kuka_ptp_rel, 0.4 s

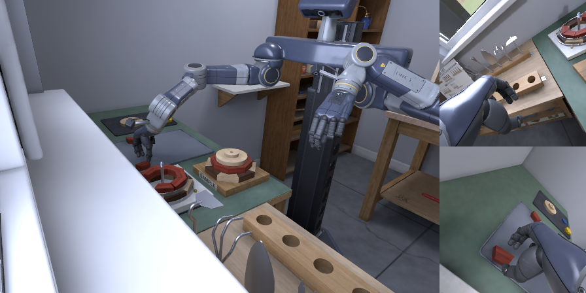R joints 31 87 -98 54 60 -99 117, 602 -362 56, 0 0 -100, -8 -100 0, 38, tips 15 20 124, 23 73 125, 6 73 126, -10 40 66, -21 39 60. L joints 59 94 -58 124 77 -97 61, 413 192 235, 0 0 -100, -100 0 0, 30, tips 15 -24 124, 24 -69 125, 7 -70 125, -10 -40 66, -22 -39 59. Torso joints 480. Base. Camera 1125 443 533, -69 -59 -42, -66 75 4

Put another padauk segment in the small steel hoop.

R: PTP_REL {A1 -0.41, A2 -1.44, A3 -0.37, A4 -0.97, A5 -0.81, A6 1.15, A7 0.28}
R: GRIP(38.0)
L: GRIP(30.3)
